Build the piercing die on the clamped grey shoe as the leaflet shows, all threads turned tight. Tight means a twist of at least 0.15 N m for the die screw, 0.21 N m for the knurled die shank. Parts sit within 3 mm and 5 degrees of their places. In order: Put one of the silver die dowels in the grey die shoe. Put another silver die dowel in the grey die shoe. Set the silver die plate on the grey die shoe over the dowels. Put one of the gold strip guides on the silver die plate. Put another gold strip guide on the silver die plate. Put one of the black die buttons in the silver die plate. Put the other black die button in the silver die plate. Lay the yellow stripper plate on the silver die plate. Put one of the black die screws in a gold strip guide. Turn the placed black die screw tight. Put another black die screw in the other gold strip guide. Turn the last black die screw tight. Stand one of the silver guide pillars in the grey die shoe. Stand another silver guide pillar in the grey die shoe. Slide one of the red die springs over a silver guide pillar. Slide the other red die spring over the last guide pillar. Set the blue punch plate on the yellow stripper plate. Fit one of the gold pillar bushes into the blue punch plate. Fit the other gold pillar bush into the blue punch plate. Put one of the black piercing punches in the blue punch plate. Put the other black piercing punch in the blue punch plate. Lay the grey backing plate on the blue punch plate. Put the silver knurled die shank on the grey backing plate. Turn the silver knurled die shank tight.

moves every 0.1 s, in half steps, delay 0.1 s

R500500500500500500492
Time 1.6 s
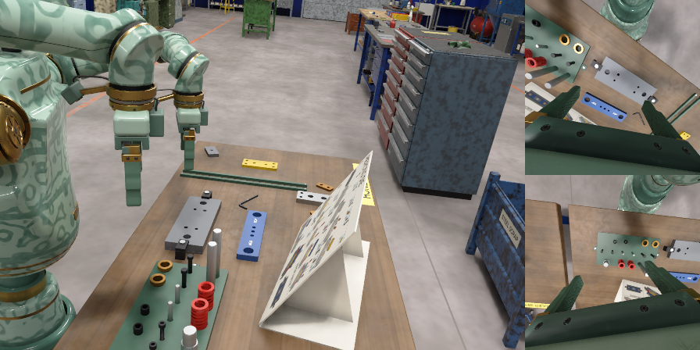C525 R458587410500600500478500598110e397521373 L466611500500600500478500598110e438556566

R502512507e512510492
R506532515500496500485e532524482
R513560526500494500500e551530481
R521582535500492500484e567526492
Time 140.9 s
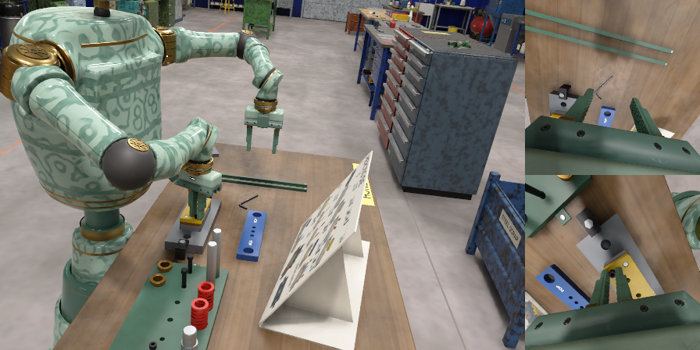C525 R472653506500600501422499562012e449588437 L512631571500600499599500489066e494563640

hold
hold
hold
hold
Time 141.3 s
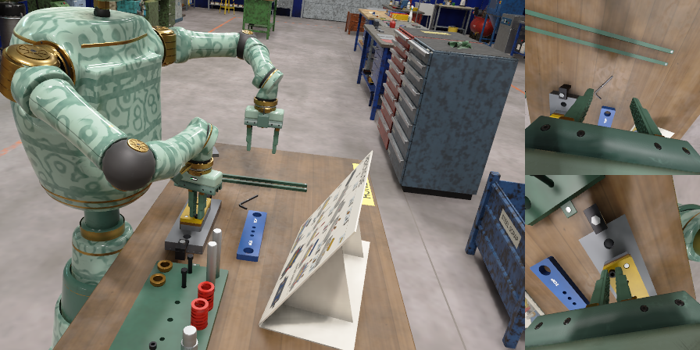C525 R472653506500600501406500533012e449589437 L512630571500600499599500489066e494563640

R498500499498546499500
R498500499498592499500
R500500500500610500500
R500498500500612500500e503490500
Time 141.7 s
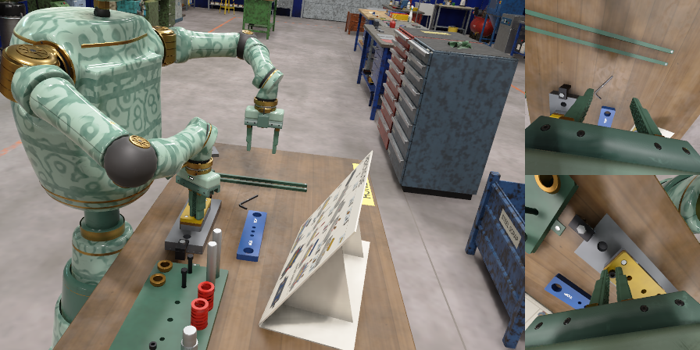C525 R472653506500600501435500576012e450586437 L512631571500600499599500489066e494563640

R500498500500612500500
R500498500500604500500
R500498500500568500500
hold
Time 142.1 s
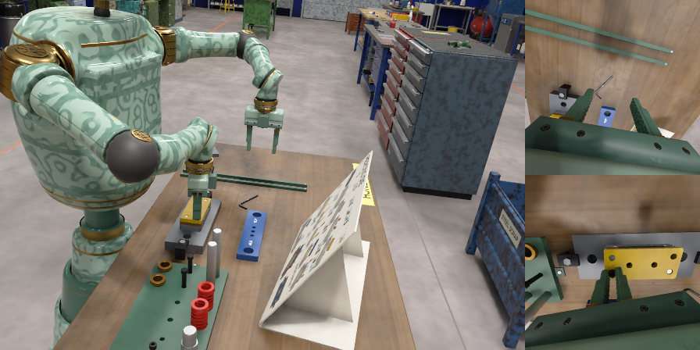C525 R472653506500600501499499600012e450584438 L512631571500600499599500489066e494563640

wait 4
R497498500
hold
hold
R497498500500502500510
hold
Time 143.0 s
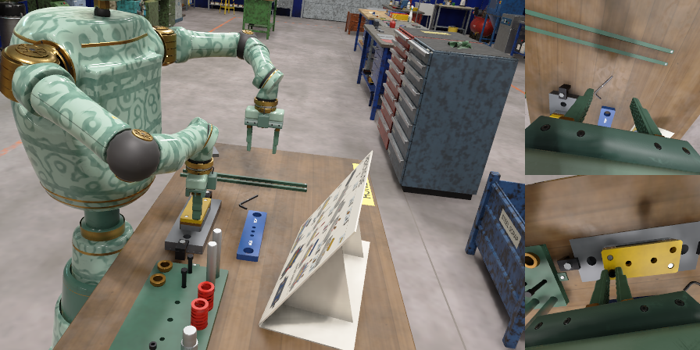C525 R472653506500600501501499600014e450584438 L513631571500600499599500489066e494563640

R497498500500500500500
hold
hold
R500498500
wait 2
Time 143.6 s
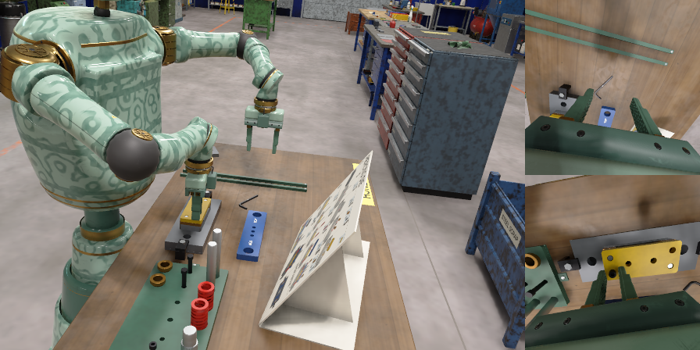C525 R472652506500600501501499600022e451584438 L512631571500600499599500489066e494563640

hold
R498480496
R498460486
R497460452500496500500
R495474417500490500500
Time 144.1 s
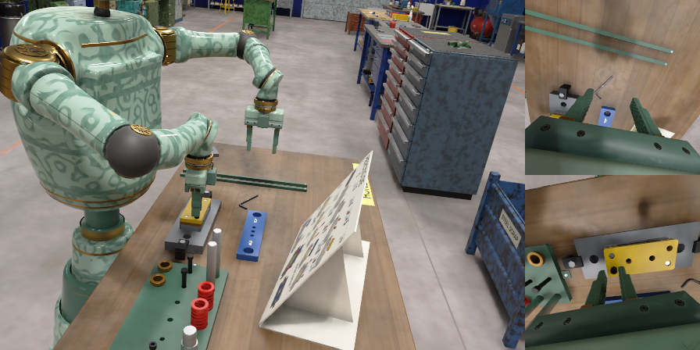C525 R472647504500600501500499600022e449579433 L513631571500600499599500489066e494563640

R494488395500488500500e432494425
R493496393499488502503
R493500393499488502500
R494500391500488500500
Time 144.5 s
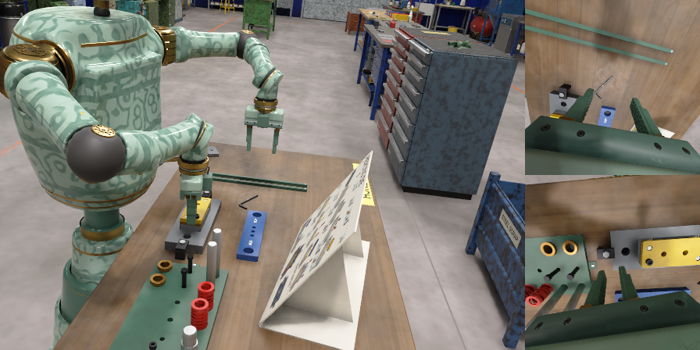C525 R471645482500600501492499600025e433577418 L512630570500600499599500489066e494563640

R493500390500486500500
R493498390499486502500
R494498391499488502500
R493498393500488500500
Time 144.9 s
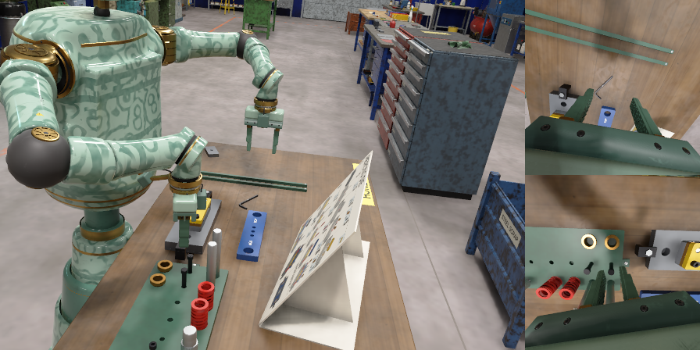C525 R470645458500600501482499598025e416575408 L512631570500600499599500489066e494563640

R493500393500488500500
R494500391498488499500
R494498391498488499500
R493498393500488500503
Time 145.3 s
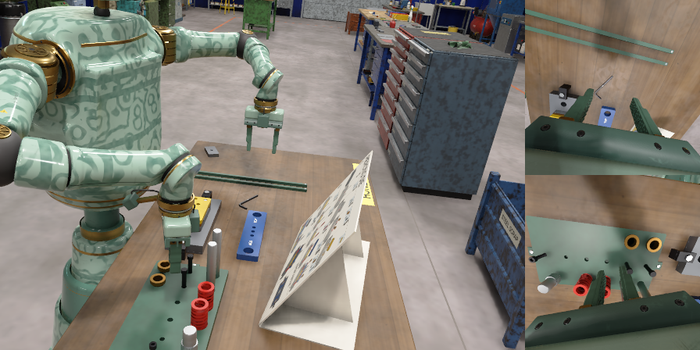C525 R469645435500600500473500596025e403574404 L512631571500600499599500489066e494563640

R493498393500488500500
R494500391500488500500
R495504394498486499500
R494510401498486499500
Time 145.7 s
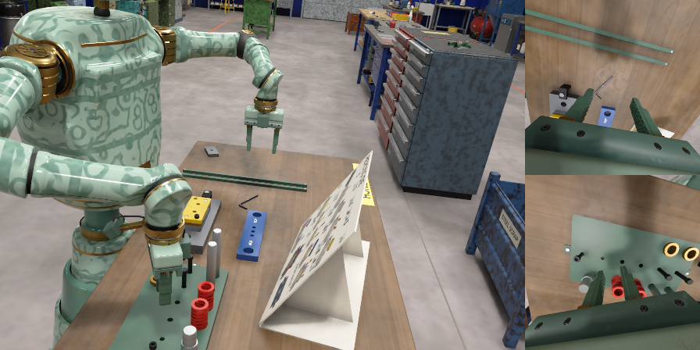C525 R468645411500600501464499593028e397573403 L512631571500600499599500489066e494563640

R496524428
R499534459
R500524484
R500508497
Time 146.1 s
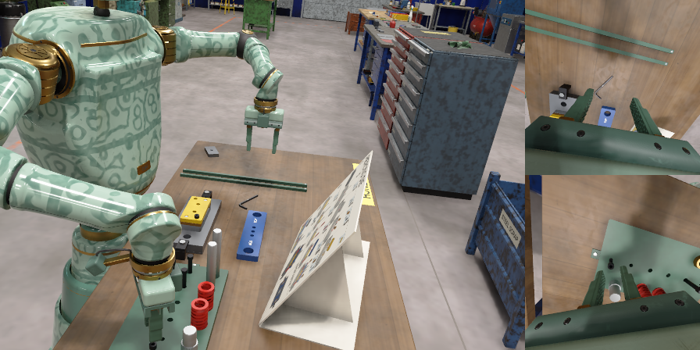C525 R467651398500600500460500591028e398575404 L512631570500600499599500489066e494563640

hold
hold
hold
hold
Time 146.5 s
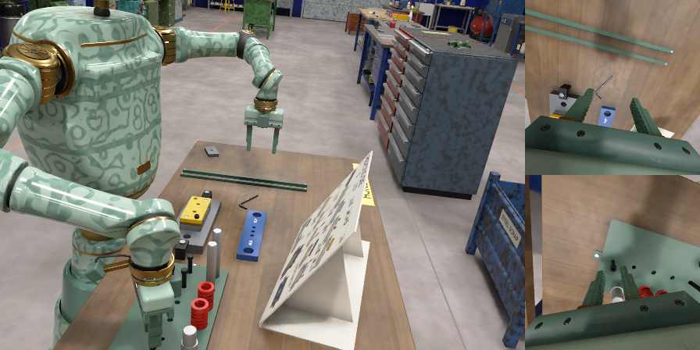C525 R467651398500600500460500592028e398575404 L512631571500600499599500489066e494563640

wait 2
R500510503500498500500
R500522503
R500528503498498499500
R500524500
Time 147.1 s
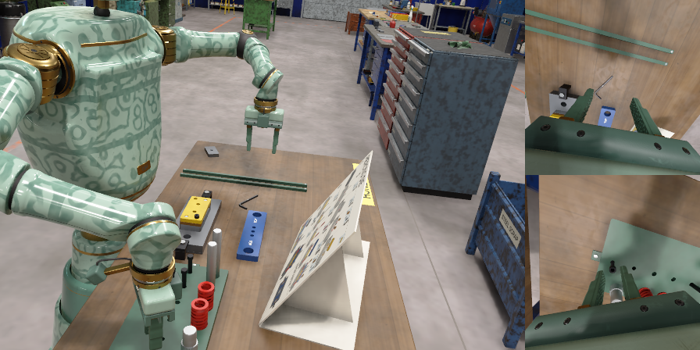C525 R467654398500600500459500591028e399577404 L512631571500600499599500489066e494563640

R500514500
hold
hold
R499498502500500500472
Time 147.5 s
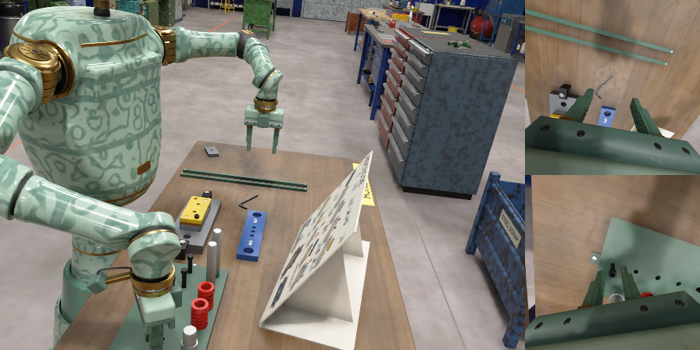C525 R467657398501600499458501591028e399578404 L512631571500600499599500489066e494563640

hold
hold
hold
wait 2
R500476500
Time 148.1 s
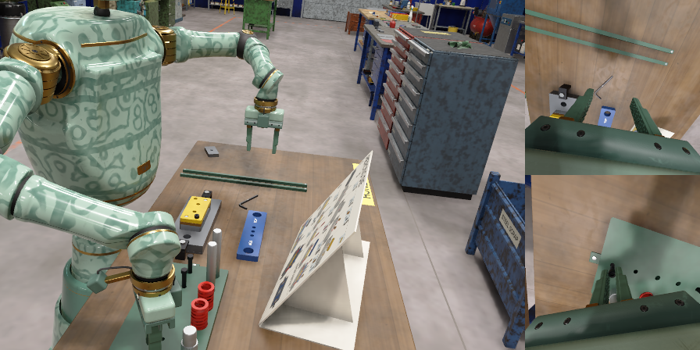C525 R467657398501600499458501591012e399577404 L512631571500600499599500489066e494563640

R501454506
R498436532
R500432561
R500446587
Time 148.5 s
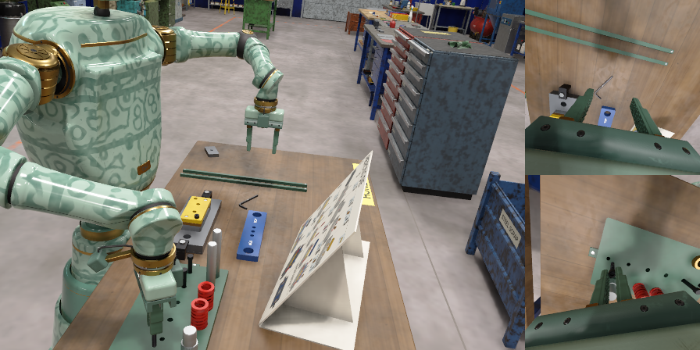C525 R468645405501600499458502591012e396573403 L512630570500600499599500489066e494563640

R499466604500500503500
R500482612e524492501
R501490615
R501494618
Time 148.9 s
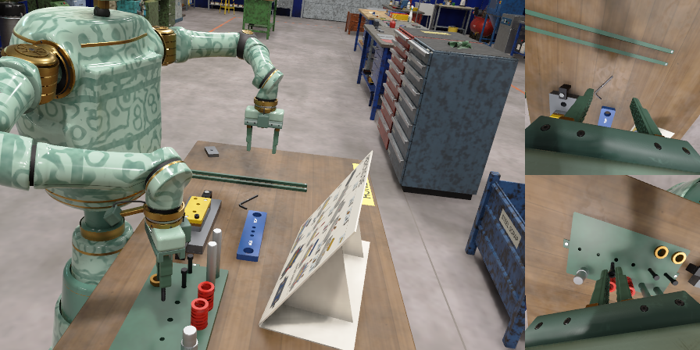C525 R468639428501600499459501591012e400571403 L512631571500600499599500489066e494563640

R502496616
R502494616
R501494615500500500500
R501494615
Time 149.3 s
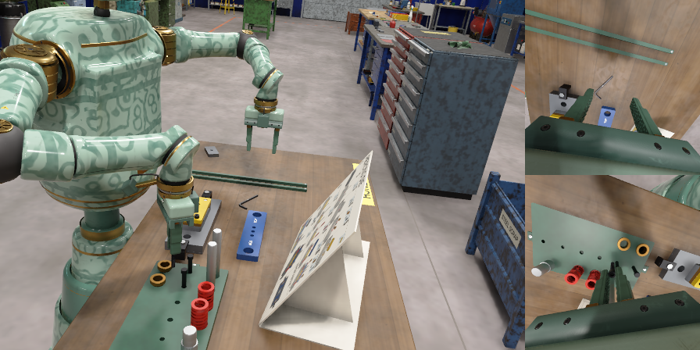C525 R468638452500600499459501591012e413573406 L512631571500600499599500489066e494563640

R502494614
R503494615
R502494616
R499494617
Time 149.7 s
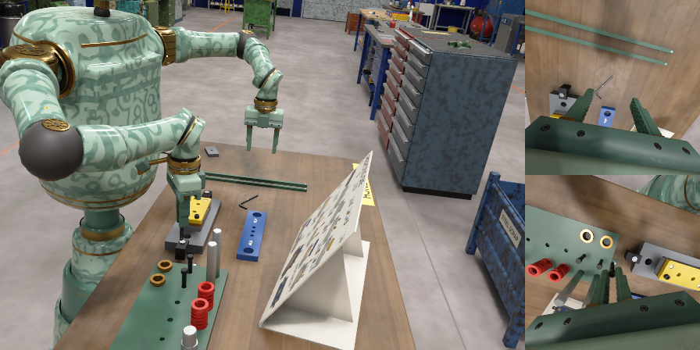C525 R468637474500600499459501591012e426573412 L512631571500600499599500489066e494563640

R501492615
R501492615
R502492614
R501494615e570500591
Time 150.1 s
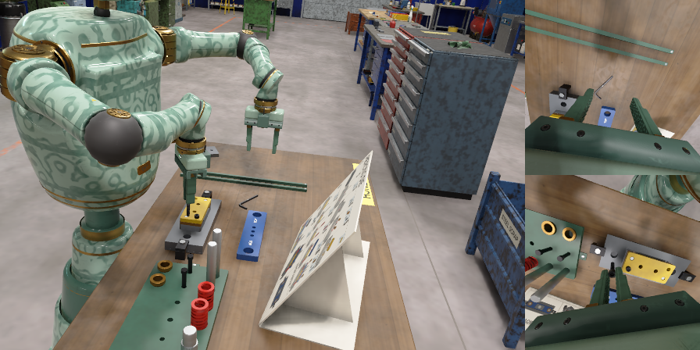C525 R468636501500600499459501591012e450571432 L512631571500600499599500489066e494563640

R501494615e563502598
R501496615e553506601
R501504608
R499520581
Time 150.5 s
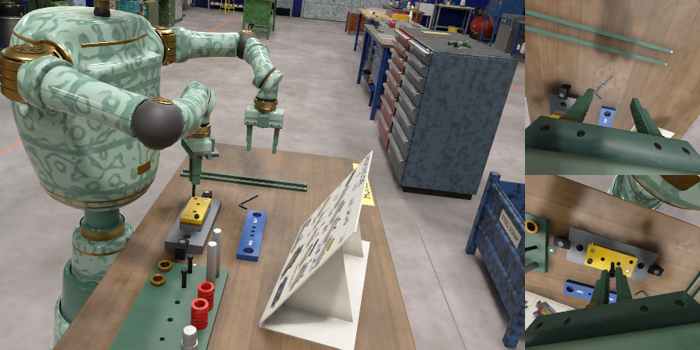C525 R468636525500600499459501591012e462572454 L513631571500600499599500489066e494563640

R501532547
R501524518
R500508503
hold
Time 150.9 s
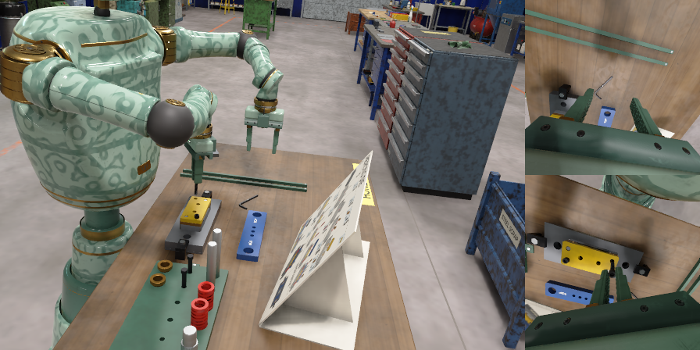C525 R468640532500600500459500591012e463576460 L512631570500600499599500489066e494563640

hold
hold
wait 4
R498502499
R498506499500500497500
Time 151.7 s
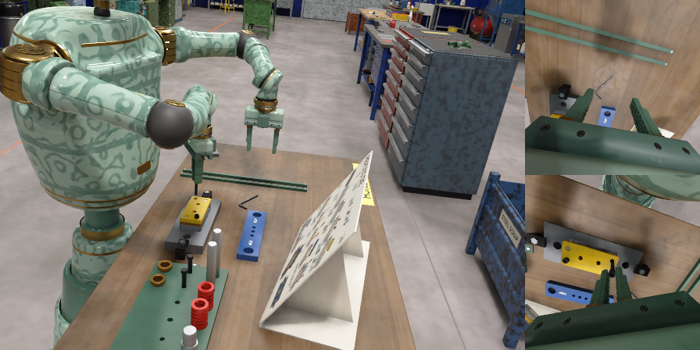C525 R468640532500600500459500591012e463576460 L512631571500600499599500489066e494563640

R497510498501500496500
R498510499
R498510499
R500510500
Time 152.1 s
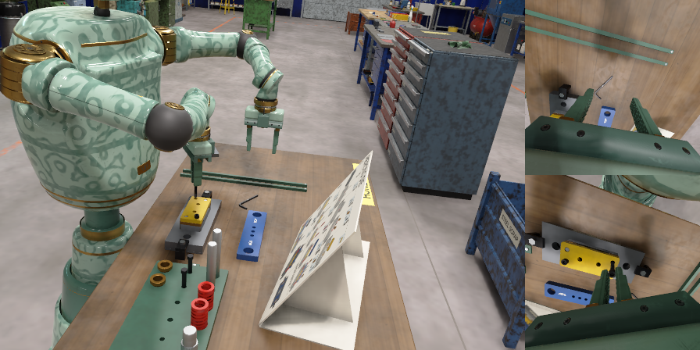C525 R468642531502600500459500591012e462577459 L512631571500600499599500489066e494563640

R500510500
R498510499
R498510499
R500510500
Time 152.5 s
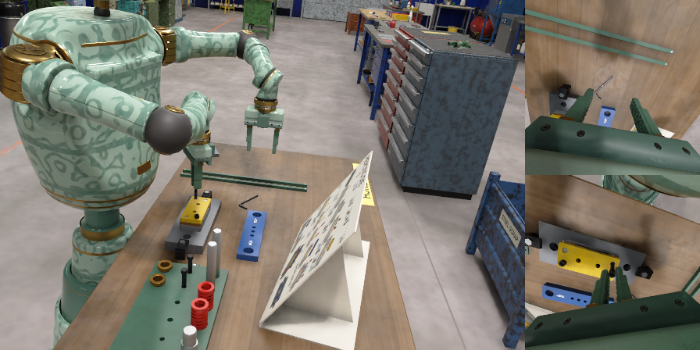C525 R468645531502600500459500591012e462579459 L512631571500600499599500489066e494563640

R500510500
R499510502
R497510500
R498510499
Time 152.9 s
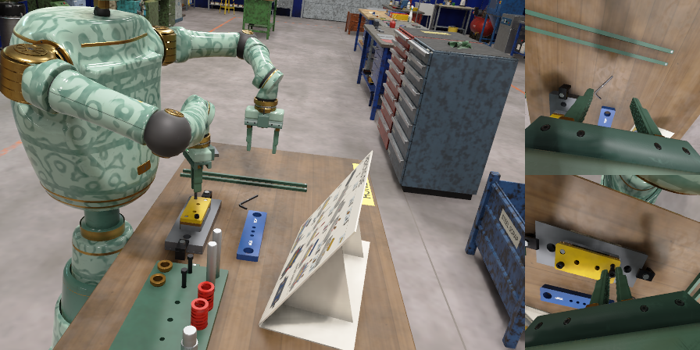C525 R468647531502600500459500591012e462581460 L512631571500600499599500489066e494563640

R501510498
R500510500
R500510500
R497510500
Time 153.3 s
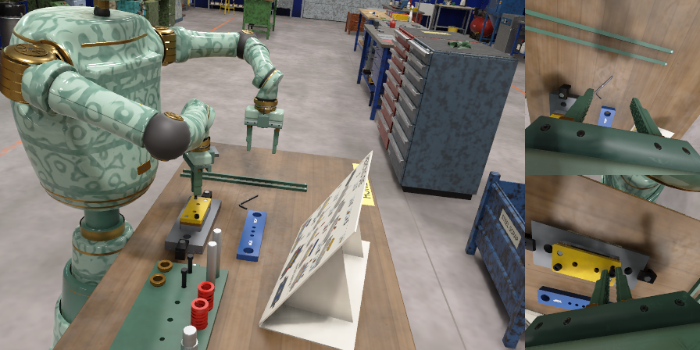C525 R468649531502600501459500591012e461582460 L512631571500600499599500489066e494563640

R497510500
R500510500
R500510500
R500510497
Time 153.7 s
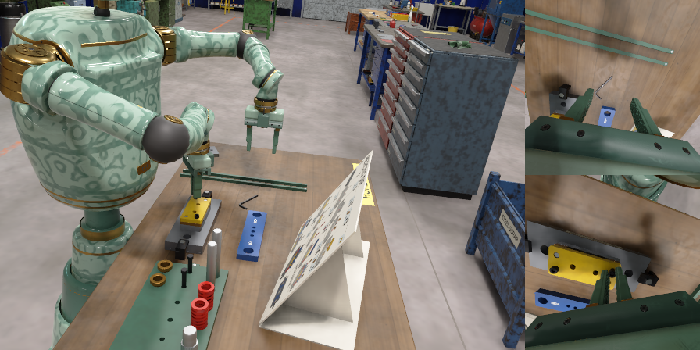C525 R468651532502600501459500591012e461584460 L512631571500600499599500489066e494563640

R500512497
R500500500
hold
hold
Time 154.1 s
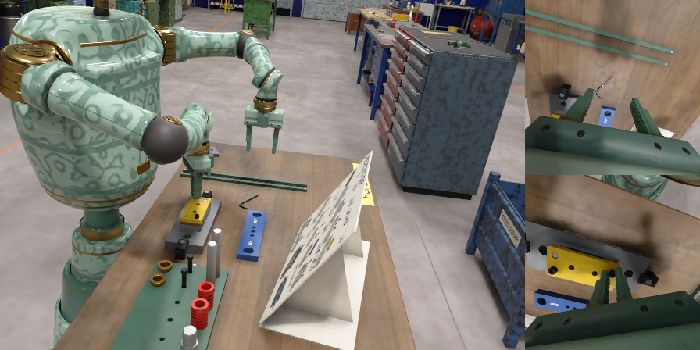C525 R468652532502600501459500591012e461584460 L512631571500600499599500489066e494563640

hold
hold
hold
R500500497500538500500
R500500497500578500500
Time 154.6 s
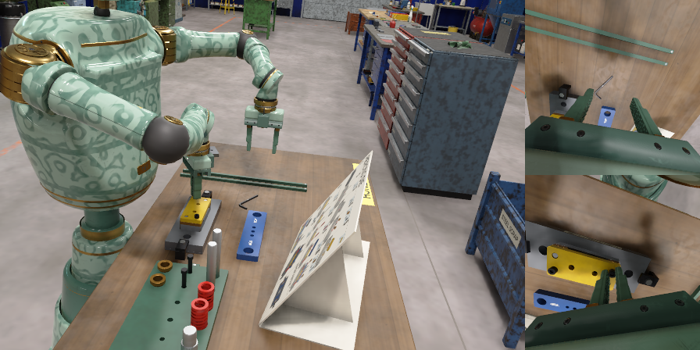C525 R468652532502600501461500592012e461584460 L512631571500600499599500489066e494563640

R500500497500594500500e505488504
R500500500501594498500
R500500500501592498500
R500500500501588498500e502490501
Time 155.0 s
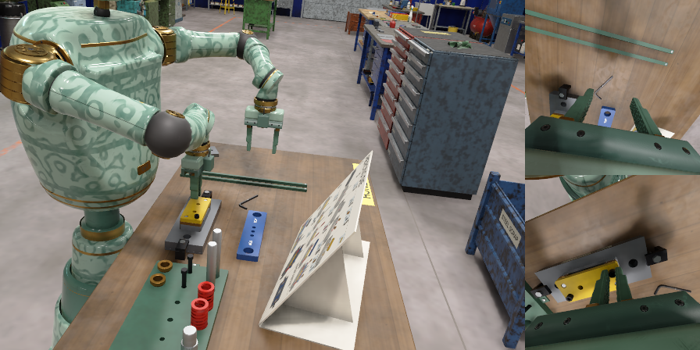C525 R468652531501600500536499593012e462580461 L512630571500600499599500489066e494563640

R500500500501556498500
hold
hold
hold
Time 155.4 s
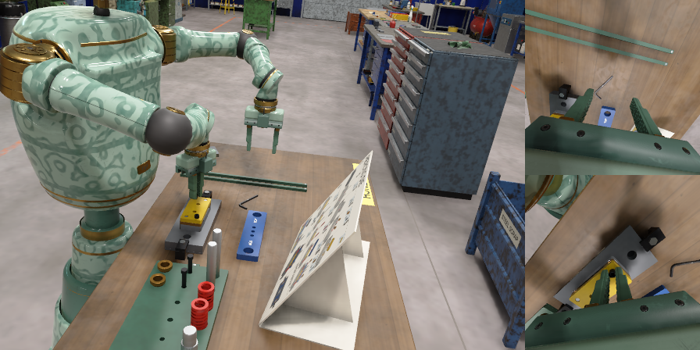C525 R468652531501600500558499582012e462580461 L512631571500600499599500489066e494563640

R500498500502500501510
R500494500502494504500
R499494502500456503500
R499498502500414500500
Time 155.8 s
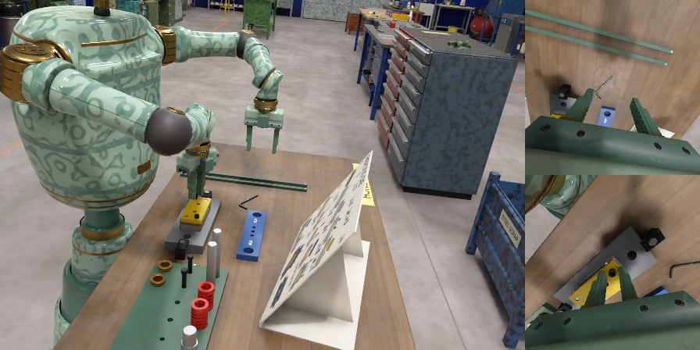C525 R468651531500600501547500588022e462580460 L513631571500600499599500489066e494563640

R499500502500394500500
R498500499500390500500
R498500499500390500500e494522495
R500500500500392500500
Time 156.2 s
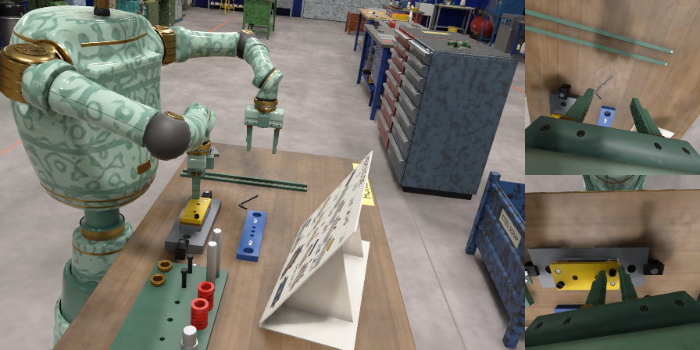C525 R468651531500600501469500595022e461583460 L512631571500600499599500489066e494563640

R500500500500390500500
R500500500500390500500
R498500499500390500500e491520498
R498500499500392500500
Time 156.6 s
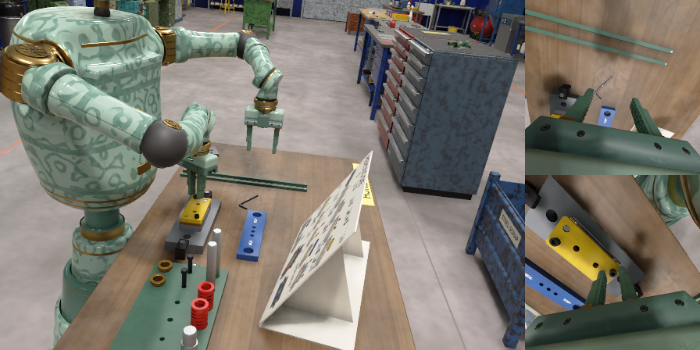C525 R468651531501600501410500543022e460587459 L512630571500600499599500489066e494563640

R498500499500392500500
R500500500500390500500
R500498500500390500500e493520499
R500500500500390500500
